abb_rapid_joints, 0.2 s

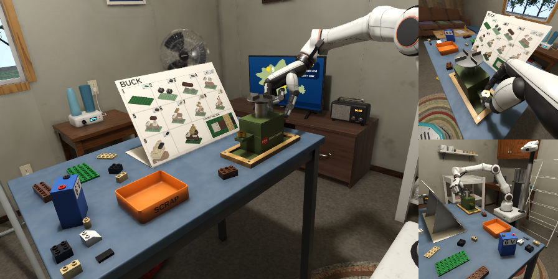R joints 31 24 76 12 106 -95, 602 -111 100, -26 40 -88, 83 56 1, 9, tips 21 45 176, 22 87 178, 10 64 89, -15 61 80, -31 59 72. Torso joints 251. Base. Camera 57 679 398, 71 -60 -37, -67 -74 -9
MoveAbsJ [30.9,24.2,76.5,12.0,106.0,-94.8], vmax, fine, tool0;
g_MoveTo 8.6;
Set_thumb [20.8,45.3,176.1];
Set_index [22.4,86.8,178.4];
Set_middle [9.6,63.6,89.0];
Set_ring [-14.6,60.9,79.7];
Set_little [-31.1,59.3,72.5];
Set_torso [251.2];
Set_base [0.0,0.0,0.0];

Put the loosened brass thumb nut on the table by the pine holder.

MoveAbsJ [28.3,34.2,61.9,-1.3,125.7,-111.1], vmax, fine, tool0;
g_MoveTo 0.0;
Set_thumb [22.6,58.3,172.3];
Set_index [24.7,70.9,173.6];
Set_middle [9.5,63.0,88.9];
Set_ring [-15.0,61.6,79.2];
Set_little [-30.2,58.6,72.5];
